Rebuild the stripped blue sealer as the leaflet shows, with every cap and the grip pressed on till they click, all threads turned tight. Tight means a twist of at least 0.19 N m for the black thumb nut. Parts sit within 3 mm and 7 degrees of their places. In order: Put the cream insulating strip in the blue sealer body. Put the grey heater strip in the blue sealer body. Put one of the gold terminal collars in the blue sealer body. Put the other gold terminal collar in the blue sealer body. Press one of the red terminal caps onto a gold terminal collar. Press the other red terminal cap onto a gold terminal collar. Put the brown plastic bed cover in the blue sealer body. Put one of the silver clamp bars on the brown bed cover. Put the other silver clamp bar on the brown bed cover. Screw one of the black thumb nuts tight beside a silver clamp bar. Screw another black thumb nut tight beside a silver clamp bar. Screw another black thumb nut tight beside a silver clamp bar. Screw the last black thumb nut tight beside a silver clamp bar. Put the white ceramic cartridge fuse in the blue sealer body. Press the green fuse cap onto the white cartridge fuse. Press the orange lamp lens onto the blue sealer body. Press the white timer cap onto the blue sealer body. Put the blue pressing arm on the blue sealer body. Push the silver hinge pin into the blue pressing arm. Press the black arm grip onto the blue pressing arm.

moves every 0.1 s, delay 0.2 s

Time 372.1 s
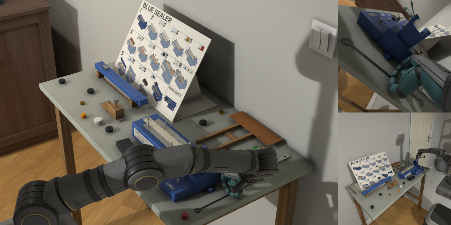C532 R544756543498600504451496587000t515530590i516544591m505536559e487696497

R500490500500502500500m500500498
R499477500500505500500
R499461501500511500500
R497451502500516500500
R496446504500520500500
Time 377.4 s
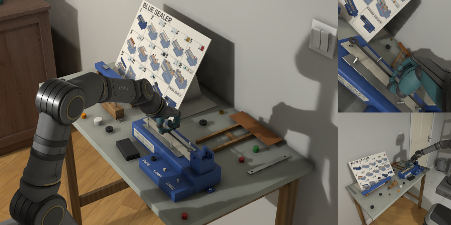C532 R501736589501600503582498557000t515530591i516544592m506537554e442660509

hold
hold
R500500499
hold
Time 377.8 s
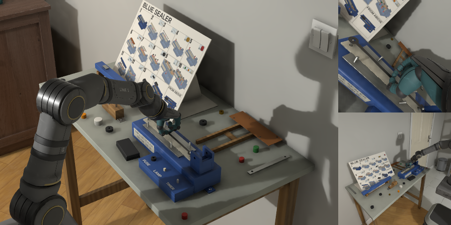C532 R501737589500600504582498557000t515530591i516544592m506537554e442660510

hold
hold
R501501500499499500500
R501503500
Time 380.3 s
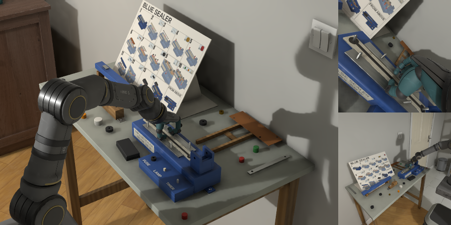C532 R501741589500600503581498558008t514525590i515554591m506536562e443660511

hold
R501490500t500502499i500498499
R501480500t501504499i501497499m500500497
R501469500
R500466499i500498500
R500469499t500498501i499501501m500500503
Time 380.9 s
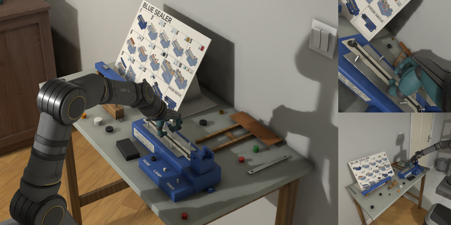C532 R501737590500600503582498558005t515527589i515553591m506537560e443660510

R500477500
R501486500m500500502
Rm500500501
hold
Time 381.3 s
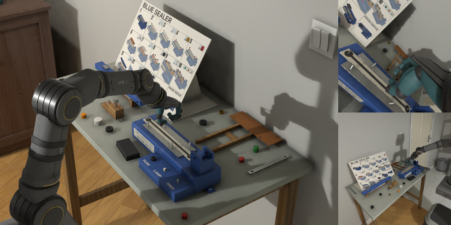C532 R501727589500600503582498558006t515526590i515553591m506536562e441659507

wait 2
R501500500
R506500501499499500500
R514501504498498501500
R525502507497496502500
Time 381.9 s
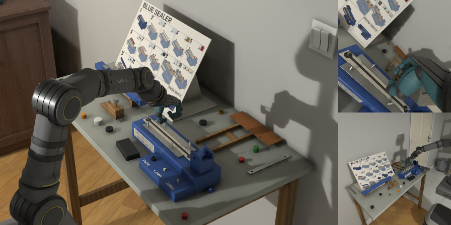C532 R501726590500600503581498558007t515525590i515554592m506536562e441659507

R535504509496493504500e525515520
R544507511496490504500e531522524
R550509512497487504500e536528526
R553512511498484503500e540534525
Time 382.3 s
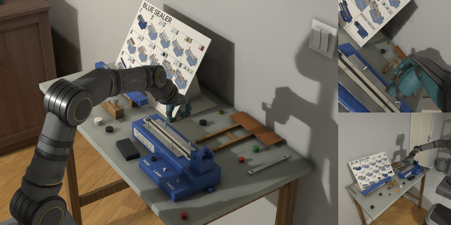C532 R512727593496600498577504564007t515525590i515554592m506536562e449663513

R553514509500482502500e541539522
R550515507501480500500e539542518
R546514505503479498500e535542514
R539513504504480496500e530540510
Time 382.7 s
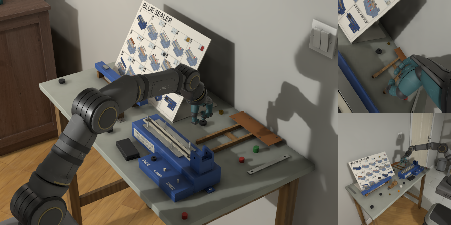C532 R527731596494600495565508575007t515525590i515554592m506536562e459672520

R531511503505482496500e523535506
R522508501504486496500
R514505500503490497500
hold
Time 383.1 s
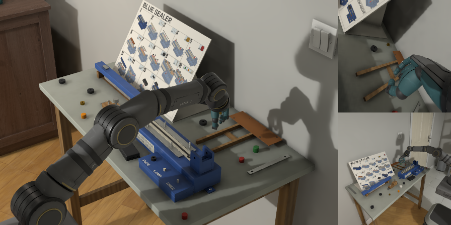C532 R540736598497600498546503588007t515525590i515554592m506536562e470686524

hold
hold
R500499500
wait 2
B502503500
B509511500
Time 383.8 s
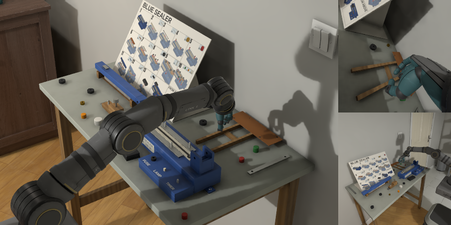C532 R542737598500600500541500591007t515525590i515554592m506536562e473691524

B518521500
B526532500
B532540500
B536545500
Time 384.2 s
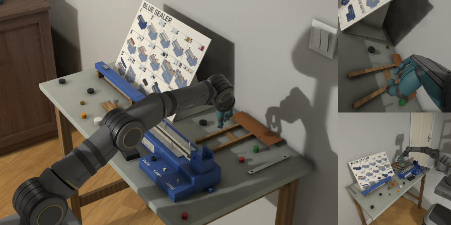C532 R543737603500600500541500591007t515525590i515554592m506536562e474691530

B537546500
B536545499
B532540499
B526532500
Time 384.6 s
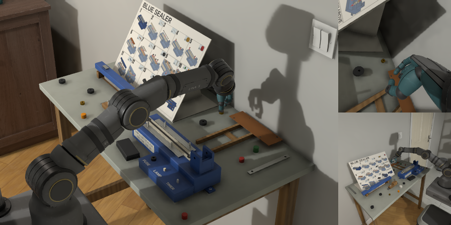C532 R546737631500600500541500591007t515525590i515554592m506536562e477691560

B518522500
B509511500
hold
hold
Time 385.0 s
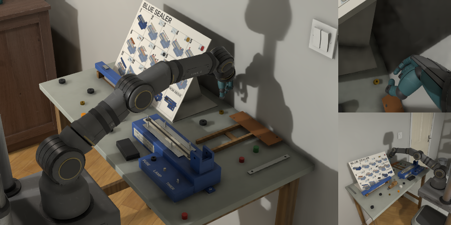C532 R548737647500600500541500591007t515525590i515554592m506536562e478691573

hold
hold
hold
hold
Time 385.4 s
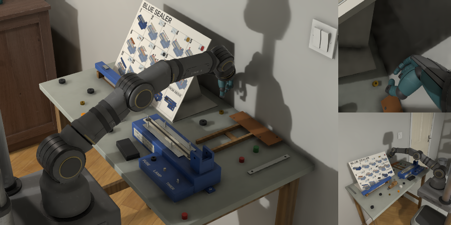C532 R547737646500600500541500591007t515525590i515554592m506536562e478691573

R500506498t500496500i500504500
R499514497t499494500i499506500
R499521497
R500522499
R500520499
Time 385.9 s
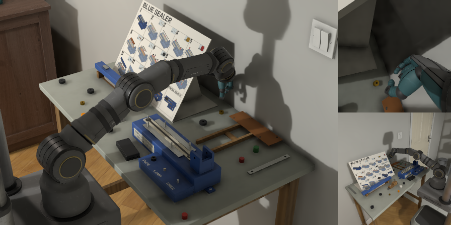C532 R547740646500600500541500591013t514521590i514558592m506536563e478690572

R500515499
R500509499
hold
hold
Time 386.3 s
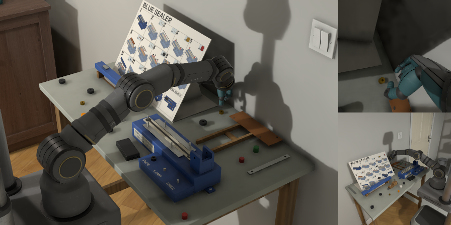C532 R547746646500600500541500591016t514520590i514560592m506536563e478691572

hold
hold
R498509500
R496518501
R496523502
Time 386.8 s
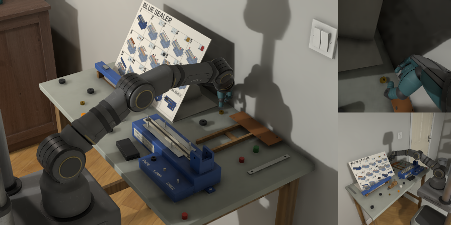C532 R547747646500600500541500591016t514520590i514560592m506536563e478691572

R497520501
R498514500
hold
hold
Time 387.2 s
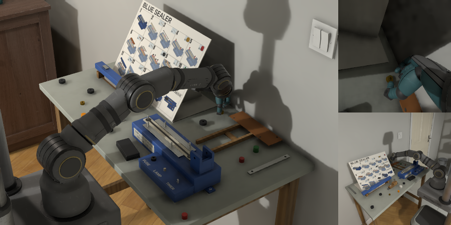C532 R546754646500600500541500591016t514520590i514560592m506536563e478692573

hold
R501499500
hold
hold
hold
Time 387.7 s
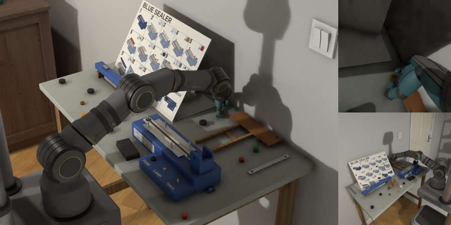C532 R546755646500600500541500591016t514520590i514560592m506536563e479692573

Rt501505500i501495500
hold
Ri501495500
Ri500495500
Rt500501500i500495500
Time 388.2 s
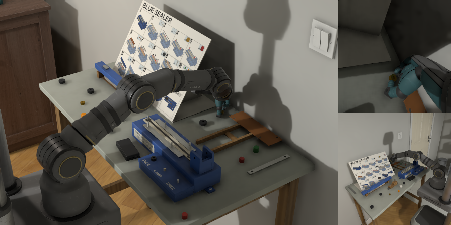C532 R546755646500600500541500591011t514523590i515556592m506536563e479692573

Rt500502500i500495500
Rt500503500i501495500
Rt500499500i500499500
Rt500501499i500498498m500500499
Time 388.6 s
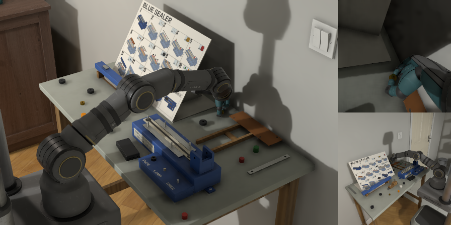C532 R546755646500600500541500591006t515525591i515551592m506536563e479692573

Rt501504498i501496497m500500497
hold
Ri501496498m500500497
Rt500504498m500500497
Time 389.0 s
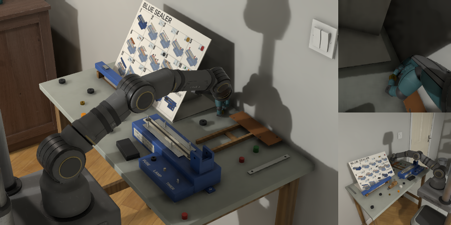C532 R546755646500600500541500591005t515525590i515549591m506536561e479692573

hold
Rm500500497
hold
R500497499
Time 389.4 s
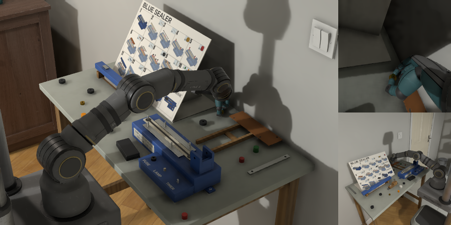C532 R546755646500600500541500591004t515526590i516549591m506536558e479692573

R500488499t500504499i500495498m500500498
R499475499
R497459497
R494448494500501500500i501495498m500501498
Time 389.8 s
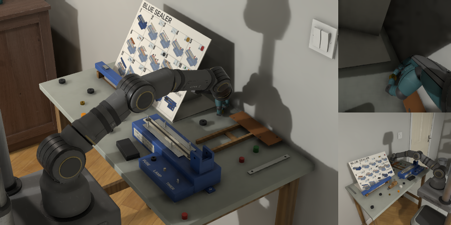C532 R546753646500600500541500591004t515526590i515549591m506537555e478691572

R487442487
R478444480500502500500
R467455470
R459469462500502500500
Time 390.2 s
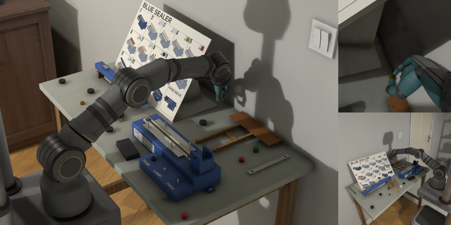C532 R544739645500600500541500591005t515526590i515549592m506537553e475684571

R454483457
R453493456
R457499461499501501500
R464501467
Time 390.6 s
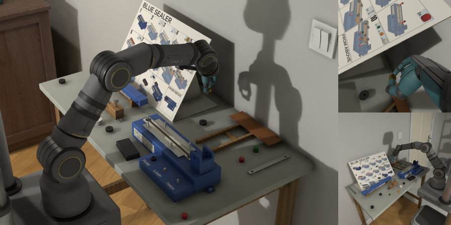C532 R530726631501600501543499590005t515526590i515549592m506538553e459664557

R475501477
R484500485
R492500492
R497500497500500500500
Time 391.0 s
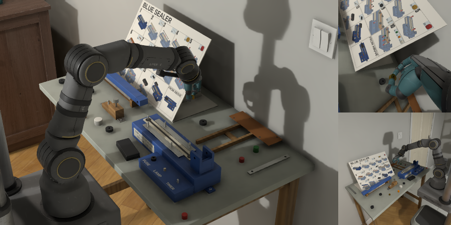C532 R519726621500600500544500590005t515526590i515549592m506538553e450658550

hold
hold
hold
B496501500
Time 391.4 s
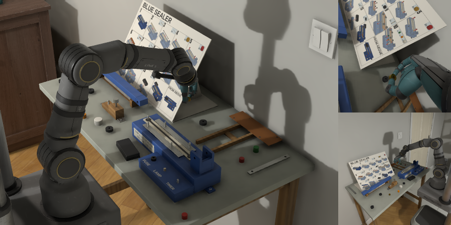C532 R517726619500600500544500590005t515526590i515549592m506538553e448658549

B485506500
B471512500
R497498499 B458518500
B452520500
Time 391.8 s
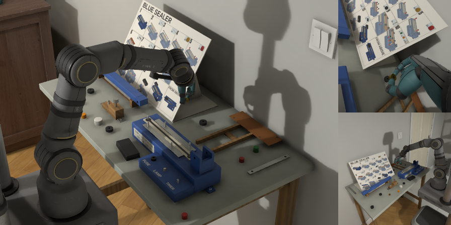C532 R513726619500600500544500590005t515526590i515549592m506538553e445658548

B452520500
B459517500
B471512499
B486506499
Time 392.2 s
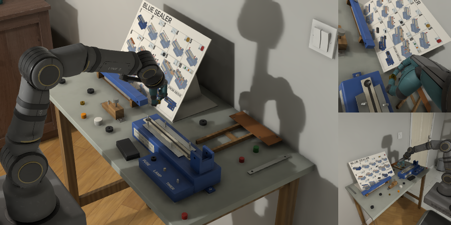C532 R491726614500600500544500590005t515526590i515549592m506538553e425658544

hold
hold
hold
hold
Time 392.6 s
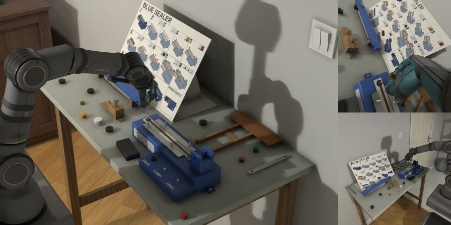C532 R485726613500600500545500590005t515526590i515549592m506538553e416658543

hold
hold
R500510500
R500520501
R500525501
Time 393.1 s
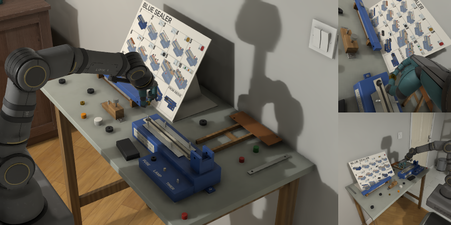C532 R485726613500600500544500590005t515526590i515549592m506538553e417658543

R501523500
R501515500
R501508499
hold
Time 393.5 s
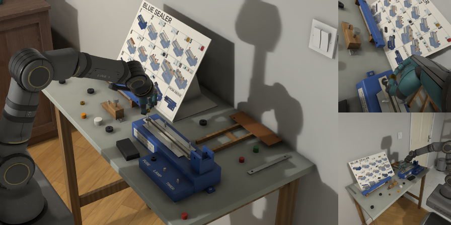C532 R485734614500600500544500590005t515526590i515549592m506538553e419658544

hold
hold
R500501500
R501502500
R501504499
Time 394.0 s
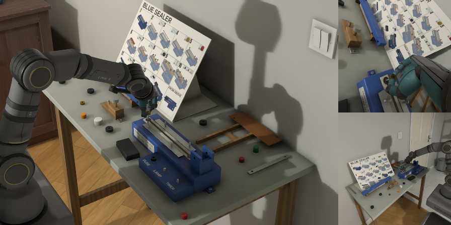C532 R485735614500600500545500590005t515526590i515549592m506538553e419659544

R501504499
R500505499
R500506500
R500507500
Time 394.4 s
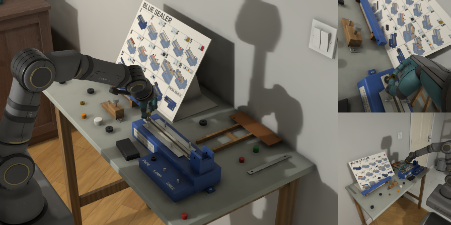C532 R485737613500600500545500590005t515526590i515549592m506538553e420659544

R501508500
R501507500
R500506500
R500504500
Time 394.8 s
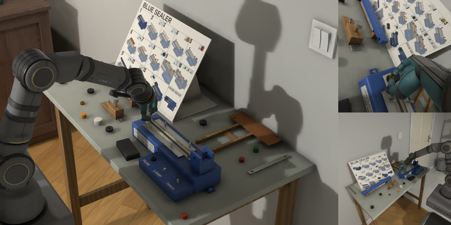C532 R485739614500600500545500590005t515526590i515549592m506538553e420659545

hold
hold
hold
Rt500502499i500498499
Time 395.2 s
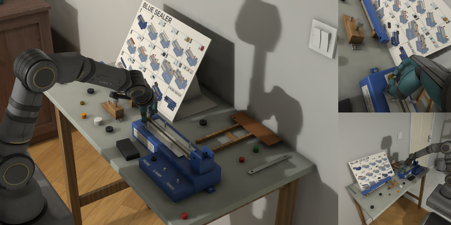C532 R485740614500600500544500590005t515526590i515549592m506538553e421659545

Rt500499500i500499500
Ri500501500
Rt500498500i500502500
Rt500498500i500503500
Rt500497500i500503500
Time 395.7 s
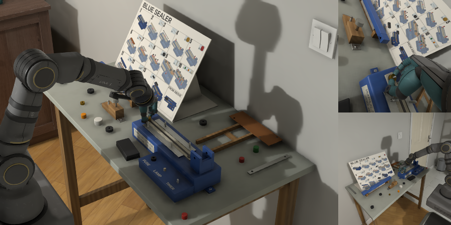C532 R485740614500600500544500590006t515525590i515550592m506538553e421659545

Rt499495500i499508500m500499504
Rt499497500m500499506
Rm500499506
Rm500500505
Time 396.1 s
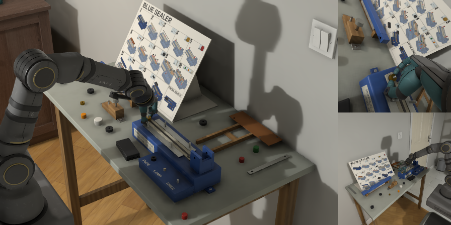C532 R485740614500600500544500590013t514520590i515556592m506537555e421659545

Rm500500504
hold
hold
R500491499
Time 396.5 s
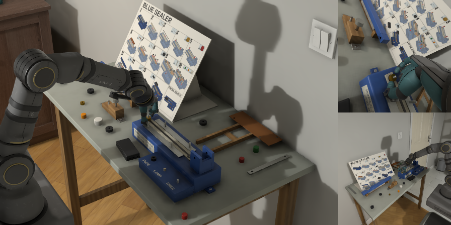C532 R485740614500600500544500590015t514520590i514559592m506536562e421659545

R499483500500499500500
R493481505500497500500
R485485513500495500500
R474491523500490500500
R464495531500486500500
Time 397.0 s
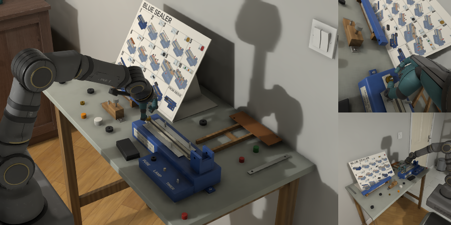C532 R485736614500600500543500590015t514520590i514559592m506536562e419659544

R456497537500483500500
R451499541500482500500
R449499542500482501500
R448500543500482501500
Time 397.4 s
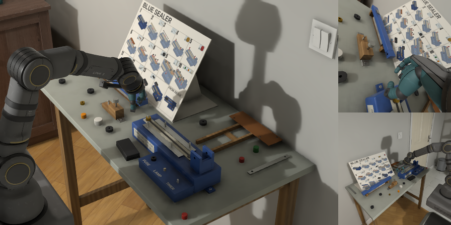C532 R472734625501600500528500596015t514520590i514559592m506536562e417658546

R448500543500482501500
R449500543501482500500
R449502543501482500500
R449504542501480500500
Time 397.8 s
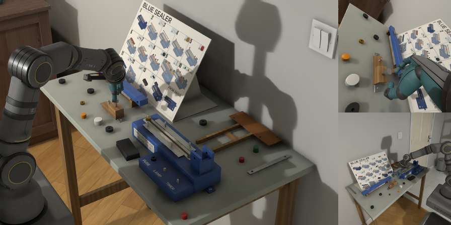C532 R456734638500600499509501600015t514520590i514559592m506536562e417659550

R452509540500479500500
R456514536500479501500
R464521530500482501500
R471527524501485501500
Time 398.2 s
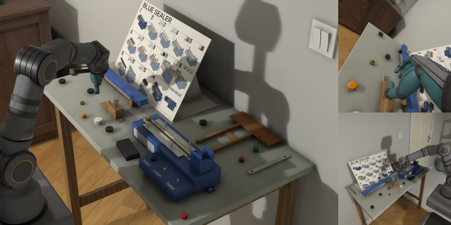C532 R438735652500600500486500599015t514520590i514559592m506536562e419663557

R482526515501489500500
R490522508501492500500
R497513502
hold
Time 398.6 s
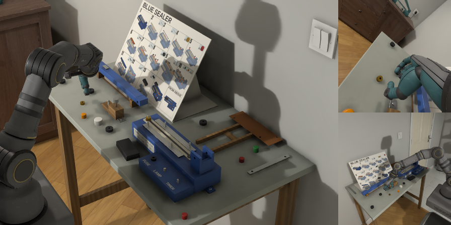C532 R427744661500600500468500595015t514520590i514559592m506536562e422669566

hold
R501500499
hold
hold
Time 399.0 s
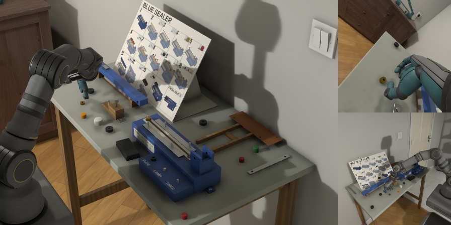C532 R426747662500600500464500593015t514520590i514559592m506536562e424671568

R498509498
R496517497
R496522498
R498521498
R499514499
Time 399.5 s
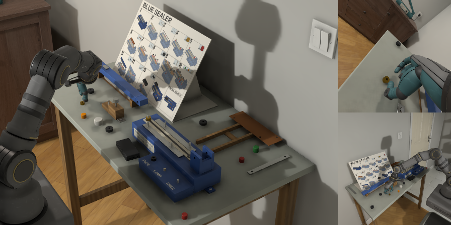C532 R425751662500600500464500593015t514520590i514559592m506536562e424671568

hold
hold
hold
Rt500503500i500497499
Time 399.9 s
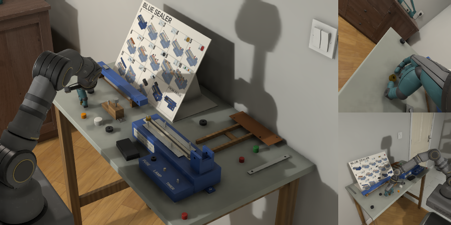C532 R425755662500600500464500593015t514520590i514559592m506536562e425673569

Rt501505500i501495500
Ri501495500
Ri501495500
Ri500495500
Rt500502500i500495500
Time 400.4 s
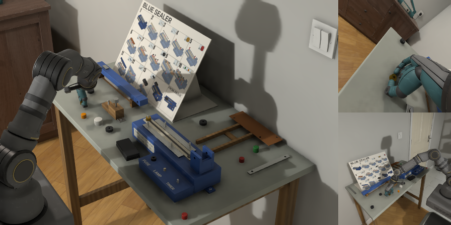C532 R425755661500600500464500593008t515524590i515554592m506536562e425673569

Rt500502500i500495500
Rt500500499i500499499
Rt500502499i501497498m500500499
Rt500503498m500500497
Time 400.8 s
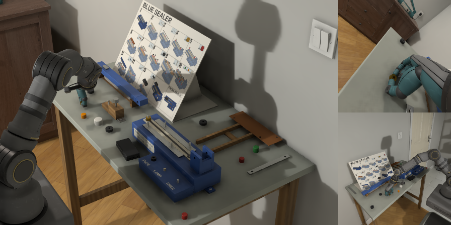C532 R425755661500600500464500593006t515525591i515550592m506536562e425673569

Rt501505498i501496498
Ri501496498m500500497
Ri500495498m500500497
Rt500503499i500496499
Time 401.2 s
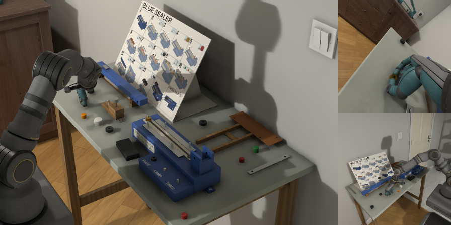C532 R425755661500600500464500593004t515526590i516550591m506536559e425673569

Rt500502500i500498500m500500497
Rm500501498
Rm500501500
R501493499
